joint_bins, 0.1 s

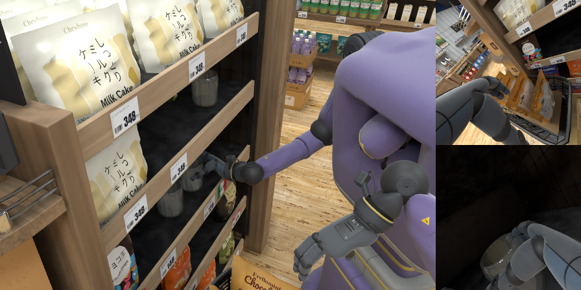R joints 10 17 -14 87 -66 -56 172, 561 -397 66, 97 -10 -24, -10 -99 2, 80, tips 18 -9 105, 26 86 106, 7 86 106. L joints 47 33 -33 136 28 -113 51, 466 189 255, 0 0 -100, -100 0 0, 83, tips 17 11 104, 26 -92 107, 7 -92 107. Torso joints 241. Camera 799 542 808, -27 -78 -56, -95 32 1

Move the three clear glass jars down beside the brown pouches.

128 128 128 129 128 128 127 203 127 118 126 128 138 128 128 134 128 128 128 128 128 128 128 128 255 128 128 128 128 128 128 128 128 128 128
